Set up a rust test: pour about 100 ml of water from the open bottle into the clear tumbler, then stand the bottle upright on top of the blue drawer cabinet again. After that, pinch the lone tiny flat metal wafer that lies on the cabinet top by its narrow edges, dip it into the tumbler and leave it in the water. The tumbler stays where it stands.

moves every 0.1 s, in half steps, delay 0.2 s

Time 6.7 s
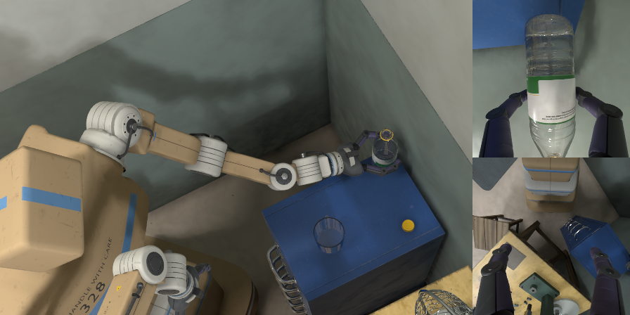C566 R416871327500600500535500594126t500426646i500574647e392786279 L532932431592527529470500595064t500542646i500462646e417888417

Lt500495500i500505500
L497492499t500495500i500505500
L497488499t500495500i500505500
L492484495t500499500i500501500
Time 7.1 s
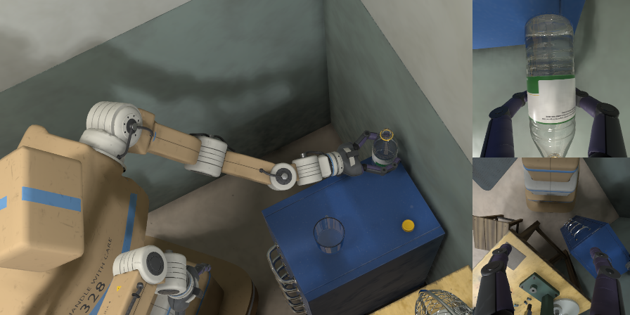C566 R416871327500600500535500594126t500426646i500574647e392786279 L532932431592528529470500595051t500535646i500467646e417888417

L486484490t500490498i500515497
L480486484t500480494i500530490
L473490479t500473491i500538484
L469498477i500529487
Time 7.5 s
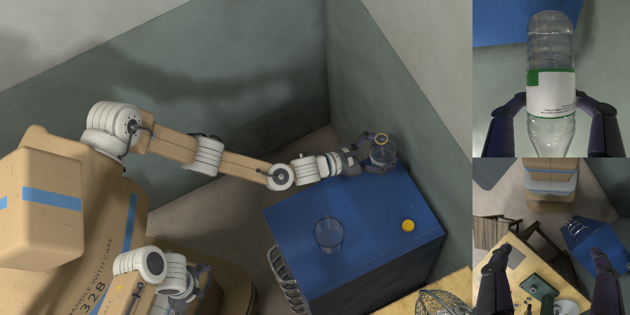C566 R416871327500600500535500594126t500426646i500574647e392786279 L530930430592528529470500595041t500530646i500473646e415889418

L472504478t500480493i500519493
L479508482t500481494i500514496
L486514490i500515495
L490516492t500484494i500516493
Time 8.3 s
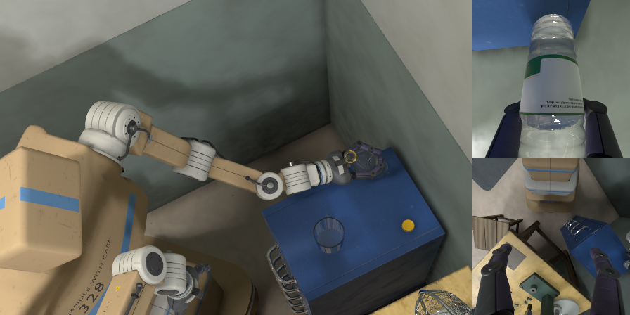C566 R416871327500600500535500594126t500426646i500574647e393786280 L525930426592526529470499595002t500514642i500495640e409892417

L493508497t500492497i500510496
L493502497t500499500i500500501
Lt500502500i500498500
Lt500503500i500496500
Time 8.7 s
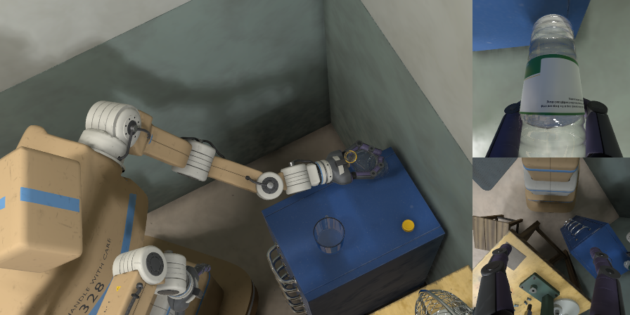C566 R416872327500600500535500594126t500426646i500574647e393786280 L525930426592527529470499595004t500516643i500495641e409892417

Lt500505501i500490502
Lt500508502i500485504
Lt500509503i500482505
L497498499t500508502i500484504
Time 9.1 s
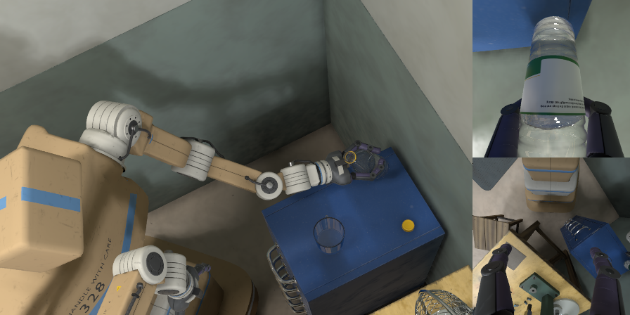C566 R416871327500600500535500594126t500426646i500574647e392786280 L524930425592527529470499595018t500522644i500487642e409892417

Lt500504501i500492502
L497494499t500498500i500503500
Li500503500
L502496503t500491498i500512497
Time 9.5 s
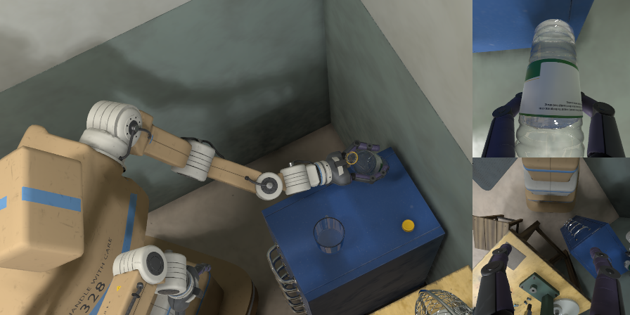C566 R416871327500600500535500594126t500426646i500574647e392786280 L524931425592528529470500595042t500530646i500471647e408892417

L509500506t500498500i500501500
L515500509t500493498i500510497
L515502509t500489497i500516495
L516502511t500494498i500509497
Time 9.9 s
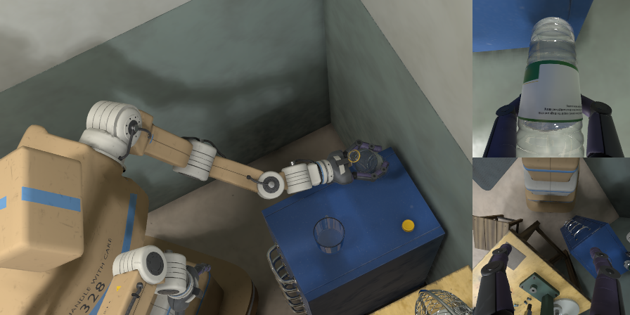C566 R416871327500600500535500594126t500426646i500574647e392786279 L526931426592527529470500595030t500524645i500478646e410892417

L516502511t500497500i500502501
L516504511t500499501i500496503
L516504511
L518502510
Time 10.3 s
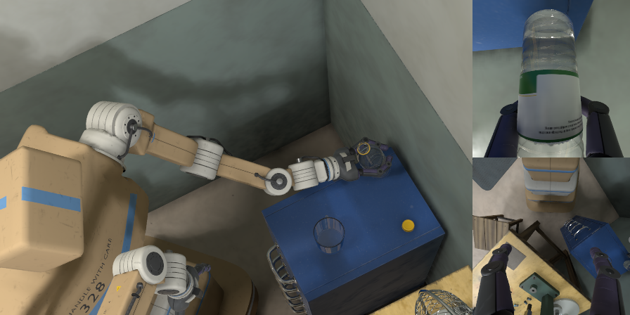C566 R416871327500600500535500594126t500426646i500574647e392786279 L530932429592527529470500595015t500518644i500487644e414890416

L516502511
L514500510t500500501
L510498508t500501501i500500501
L505496504i500499501
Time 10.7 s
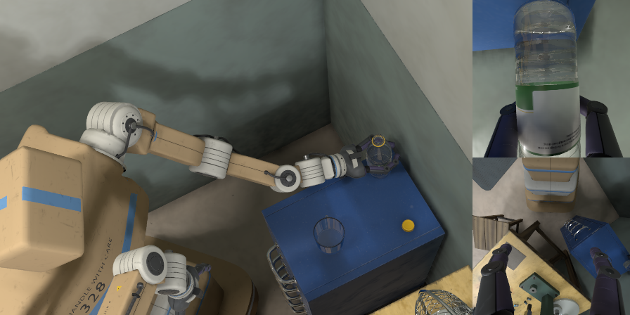C566 R416871327500600500535500594126t500426646i500574647e392786279 L534934431592527529470500595018t500518645i500484645e421886415

Lt500504500i500494501
Lt500507500i500490500
Li500490500
Li500492500
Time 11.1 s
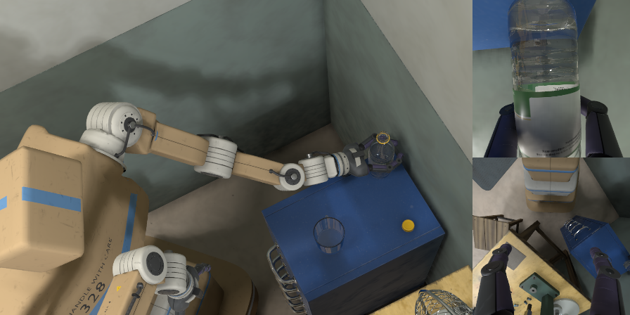C566 R416871327500600500535500594126t500426646i500574647e392786279 L536934432592527529470500595024t500521646i500480647e424884414

Li500495500
L496494500i500501500
Li500503500
hold
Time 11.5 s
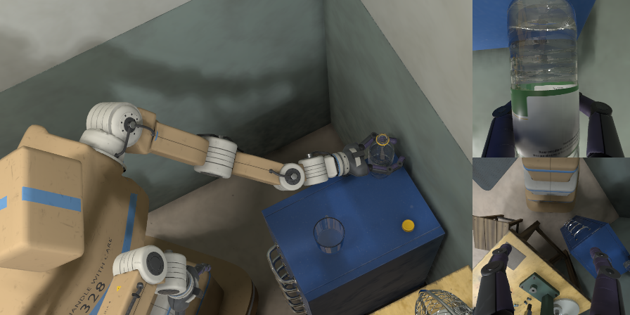C566 R416871327500600500535500594126t500426646i500574647e392786279 L536934432592527529470500595038t500526646i500471647e424884414

Li500503500
hold
hold
L499494494
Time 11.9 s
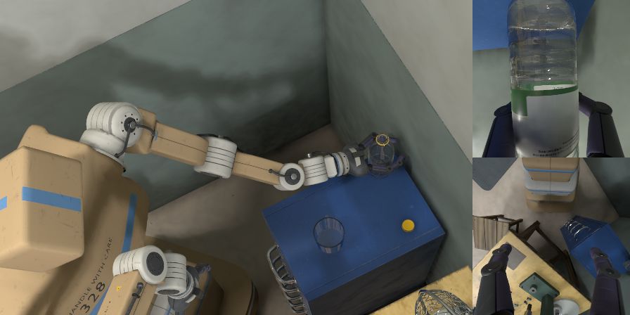C566 R416871327500600500535500594126t500426646i500574647e392786279 L535934432592527529470500595035t500526646i500474647e424884414

L501494490i500501500
hold
Li500499500
Li500499500
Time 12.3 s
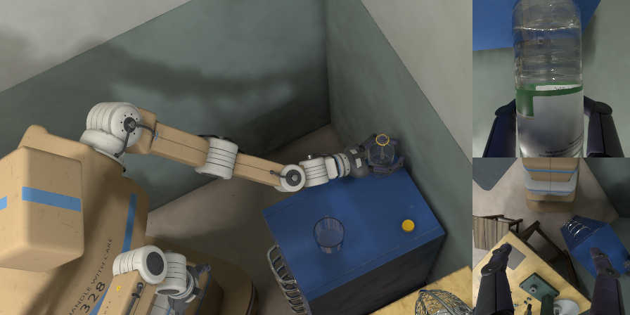C566 R416871327500600500535500594126t500426646i500574647e392786279 L536934431592527529470500595034t500526646i500476646e425883413

hold
Lt500492500i500509500
Lt500482497i500528491
Lt500479494i500531487
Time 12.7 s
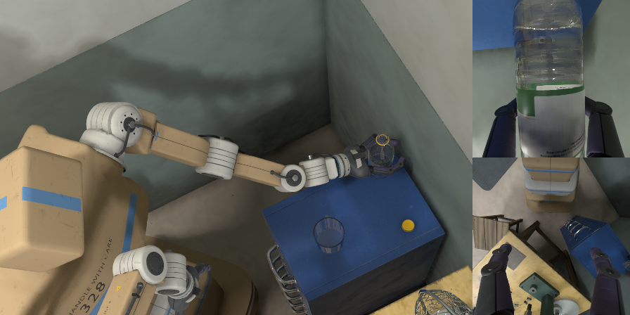C566 R416871327500600500535500594126t500426646i500574647e392786279 L536934431592527529470500595034t500525646i500475647e425883413

Lt500479492i500524488
Lt500479491i500525482
Lt500480490i500526479
Lt500480490i500525479
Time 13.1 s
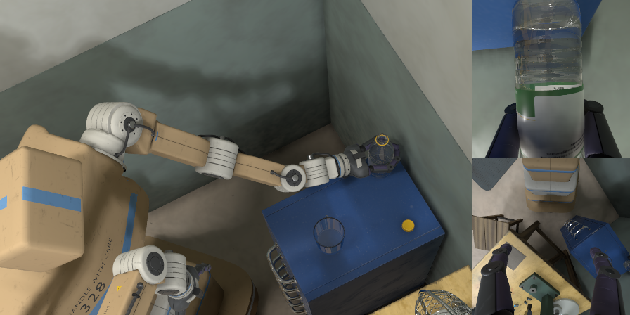C566 R416871327500600500535500594126t500426646i500574647e392786279 L536934431592527529470500595000t500510643i500497639e425883413

Li500525479
Li500525479
hold
hold
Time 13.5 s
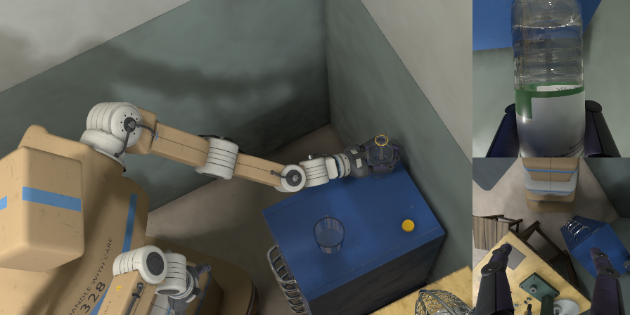C566 R416871327500600500535500594126t500426646i500574647e392786279 L536934431592527529470500595000t500509643i500498637e425883413

L497482499
L494468499
L484452493506500501500
L464448485514502503500
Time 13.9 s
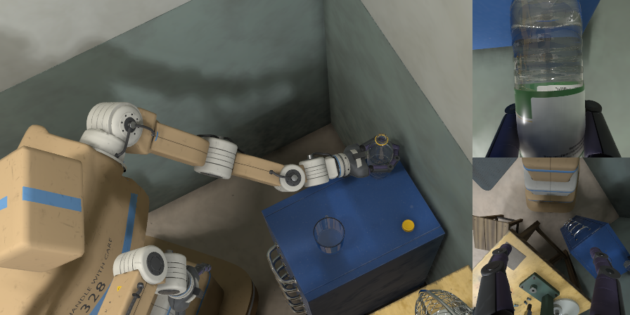C566 R416872327500600500535500594126t500426646i500574647e392786279 L536933431592528529470500595000t500509643i500499637e424884413

L443464472525504506500
L427484466531506509500
L418494464536506508500
L417496462536506508500
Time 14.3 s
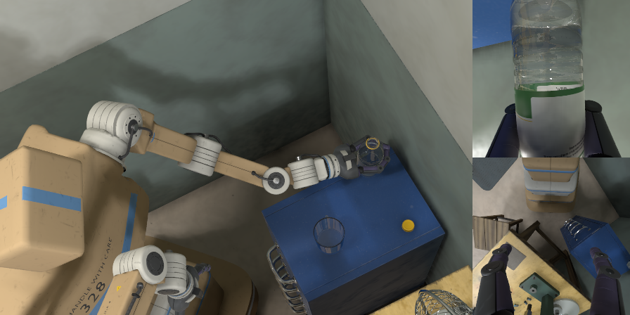C566 R416871327500600500535500594126t500426646i500574647e392786279 L527926427591527531472487595000t500509643i500498637e413890419

L417498462536504508500
L421500464538504507500
L429500469538504507500
L438502473539504509500
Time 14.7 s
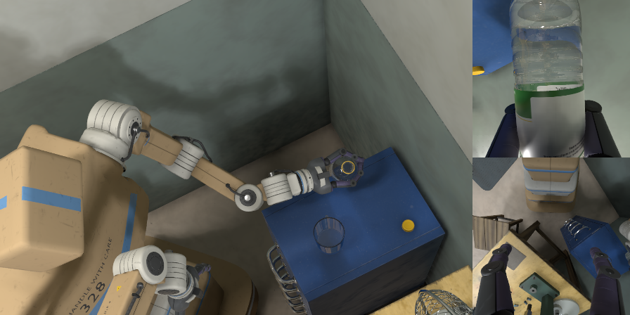C566 R416871327500600500535500594126t500426646i500574647e392786279 L510926419591525533478461590000t500509643i500498637e400895421

L447504476539504509500
L456504483538502507500
L465506489538502507500
L474508493536500508500
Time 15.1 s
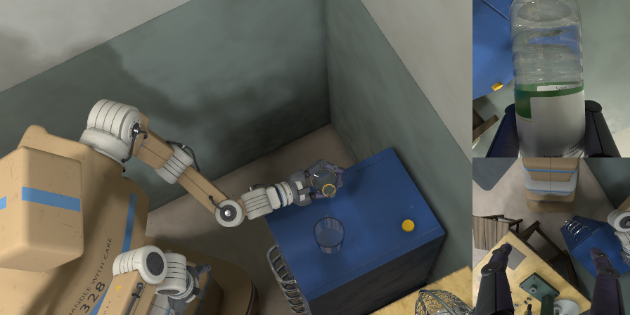C566 R416871327500600500535500594126t500426646i500574647e392786279 L498927414591521537484437576000t500509643i500498637e393897419

L485510498539500509500
L491510501536500508500
L495508503530500507500
L497506502528500506500
